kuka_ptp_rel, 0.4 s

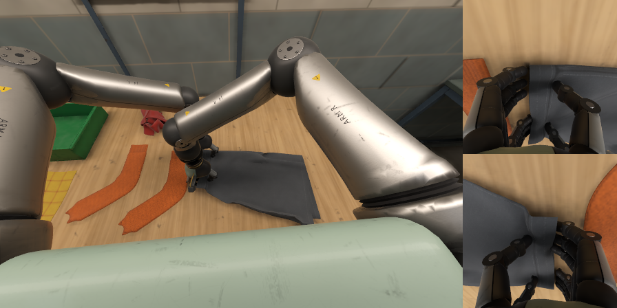R joints 99 -10 -117 96 -65 7 112, 396 85 18, 0 -6 -100, 11 99 -6, 29, tips 0 -22 142, 23 24 145, 0 25 145, -23 25 145. L joints 100 19 -121 97 -58 6 -109, 515 79 19, 0 -5 -100, -12 -99 5, 42, tips 0 30 144, 23 -29 147, 0 -30 146, -23 -29 146. Torso joints 707. Base. Head -5 57. Camera 124 -6 620, 54 -5 -84, -9 -100 0

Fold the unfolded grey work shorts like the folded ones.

R: PTP_REL {A1 0.05, A2 -0.02, A3 -0.13, A4 -0.02, A5 -0.52, A6 0.48, A7 -0.07}
R: GRIP(5.5)
R: SET_thumb({thumb_x 0.0, thumb_y 3.3, thumb_z 1.0})
R: SET_index({index_x 0.0, index_y -5.5, index_z 0.1})
R: SET_middle({middle_x 0.0, middle_y -5.6, middle_z 0.0})
R: SET_ring({ring_x 0.0, ring_y -5.7, ring_z 0.1})
L: PTP_REL {A1 -0.17, A2 0.11, A3 0.32, A4 0.08, A5 0.41, A6 0.05, A7 -0.03}
L: GRIP(15.0)
L: SET_thumb({thumb_x 0.0, thumb_y -18.6, thumb_z -4.8})
L: SET_index({index_x 0.0, index_y 8.6, index_z -2.1})
L: SET_middle({middle_x 0.0, middle_y 7.2, middle_z -2.1})
L: SET_ring({ring_x 0.0, ring_y 8.0, ring_z -2.1})
